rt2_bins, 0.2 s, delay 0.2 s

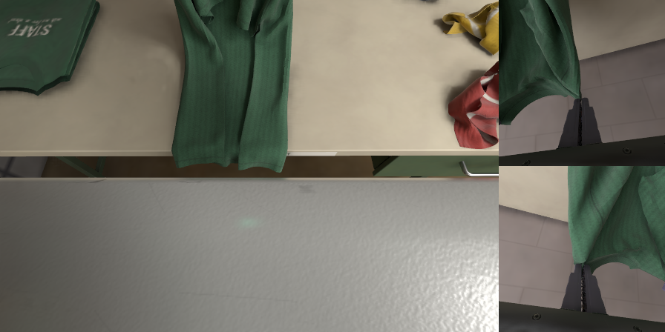R 775 -35 1159, 83 15 -53, -18 98 0, 3. L 776 163 1159, 83 -15 -53, 17 99 0, 2. Base. Head 0 66. Camera 132 0 1300, 41 0 -91, 0 -100 0

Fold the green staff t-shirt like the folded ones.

0 128 128 128 128 128 128 244 128 128 128 128 128 128 246 87 128 128 128 128
